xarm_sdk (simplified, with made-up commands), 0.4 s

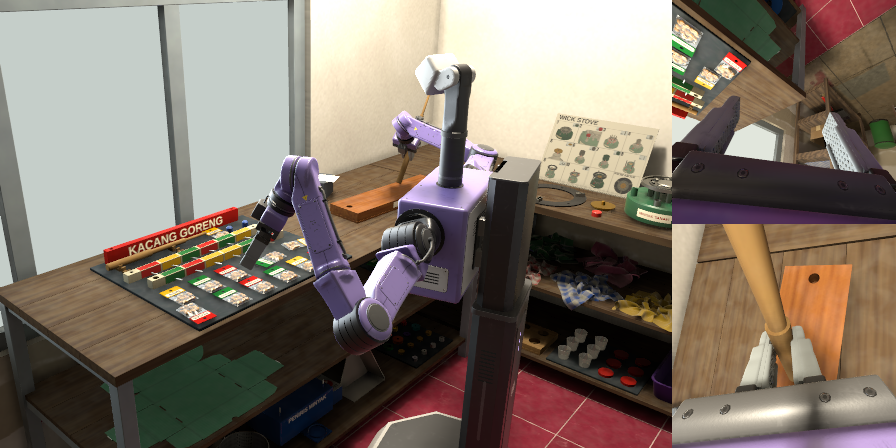R 431 -783 935, 13 -66 -74, -98 1 -18, 21. L 356 444 1032, 47 17 -87, -34 94 0, 94. Base. Camera -357 1539 1621, 39 -84 -37, -90 -43 1
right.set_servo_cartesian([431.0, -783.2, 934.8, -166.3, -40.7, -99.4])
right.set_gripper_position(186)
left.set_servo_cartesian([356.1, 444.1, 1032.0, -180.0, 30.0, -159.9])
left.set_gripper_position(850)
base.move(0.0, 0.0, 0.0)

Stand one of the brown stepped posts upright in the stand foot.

right.set_servo_cartesian([394.9, -902.2, 946.7, -174.6, -57.9, -82.7])
right.set_gripper_position(0)
left.set_servo_cartesian([356.1, 444.2, 1031.9, -180.0, 30.0, -159.9])
